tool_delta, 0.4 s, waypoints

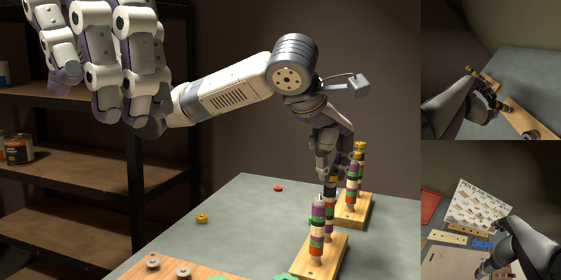R -73 32 257, 0 100 0, 69 0 -72, 96, tips 15 -12 123, 21 106 124, 4 106 125, -13 107 122, -28 104 102. L 212 236 663, 0 100 0, -76 0 -65, 19, tips 15 -29 124, 24 -63 126, 6 -63 126, -10 -40 66, -21 -39 60. Camera 387, 0 25 97, 100 0 0

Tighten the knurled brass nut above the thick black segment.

R500500500 L500500500499500597484t500487497i499506497m500506498r500500495l501499496
